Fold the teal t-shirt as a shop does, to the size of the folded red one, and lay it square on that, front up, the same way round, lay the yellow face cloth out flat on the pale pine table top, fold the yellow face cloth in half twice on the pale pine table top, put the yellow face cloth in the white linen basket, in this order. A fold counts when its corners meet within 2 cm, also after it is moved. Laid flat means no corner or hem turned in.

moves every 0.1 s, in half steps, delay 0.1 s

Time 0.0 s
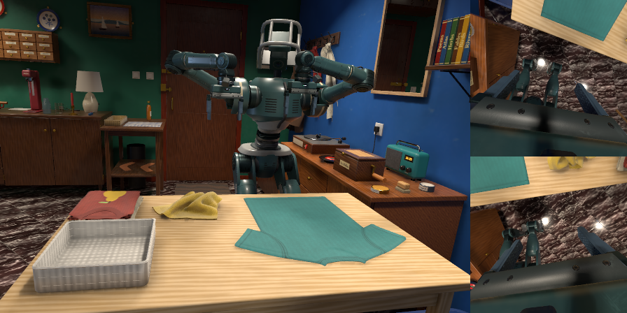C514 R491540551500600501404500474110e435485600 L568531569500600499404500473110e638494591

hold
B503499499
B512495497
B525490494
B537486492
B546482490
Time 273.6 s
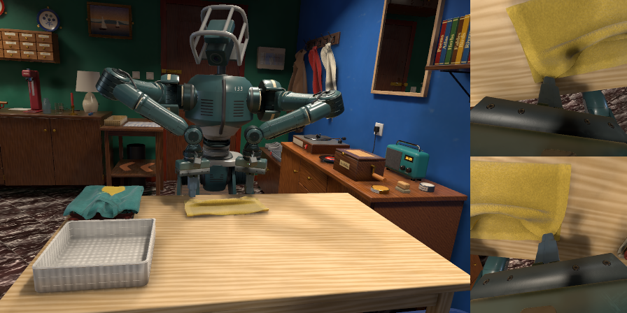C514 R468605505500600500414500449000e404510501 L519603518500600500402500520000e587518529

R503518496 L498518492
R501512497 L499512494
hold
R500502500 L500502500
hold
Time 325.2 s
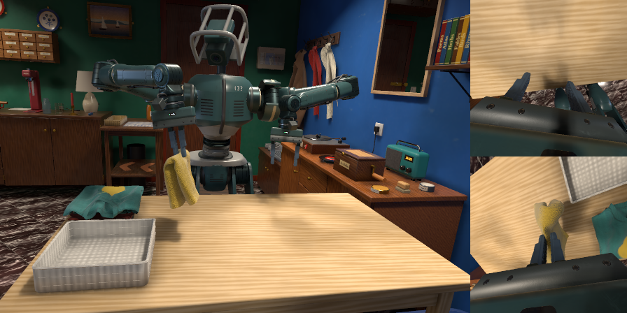C514 R466556453517598490402517496010e397504505 L548572517498599486401500517070e612502563

hold
hold
hold
hold
hold
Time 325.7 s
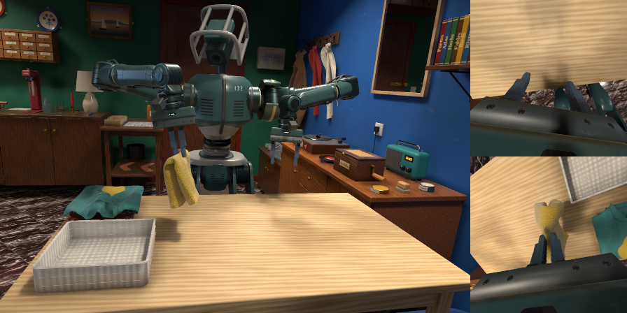C514 R466556453517598490402517496010e397504505 L548572517498599486401500517070e612502563

B500498502
B500493507
B501487513
B501481519
B502476524
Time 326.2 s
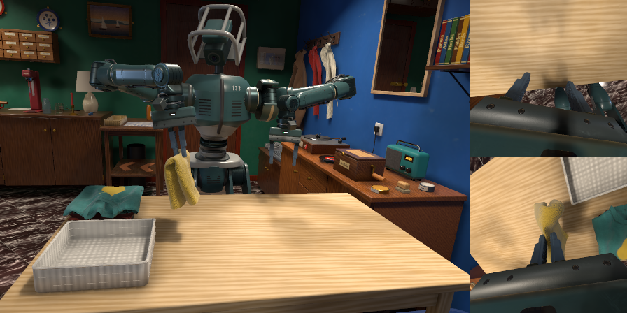C514 R466556452518598491402517493010e396504503 L547572518498599486401500514070e609502565

B502471529
B503468532
B503467534
B503466535
B502466535
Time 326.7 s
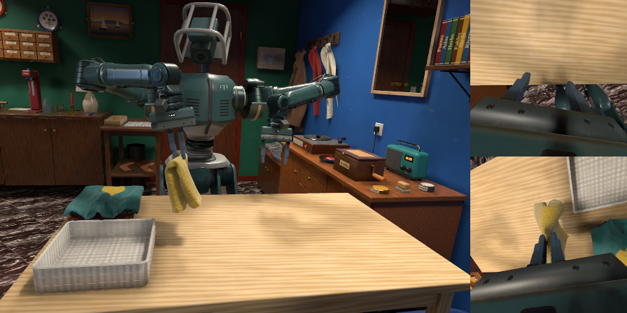C514 R467556446519598493403517481010e391504486 L538572521500599486400500501070e593502578

B502467533
B502470530
B502474526
B502478522
B501484517
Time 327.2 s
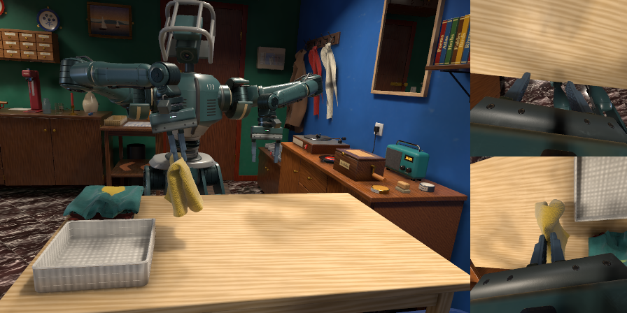C514 R469556441519598495406517470010e388504472 L531572524501599486400500490070e580502585

B501490511
hold
hold
hold
hold
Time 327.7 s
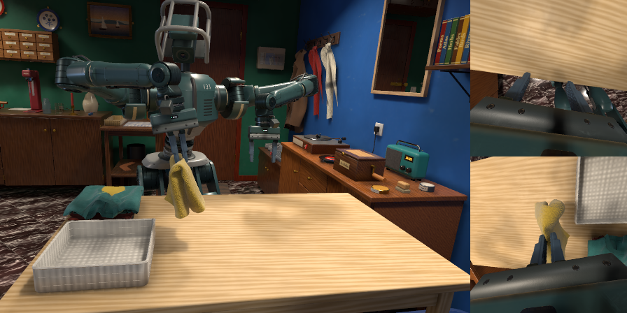C514 R469556440519598496407517468010e388504470 L530572524502599486401500488070e577502587

hold
hold
hold
hold
hold
hold
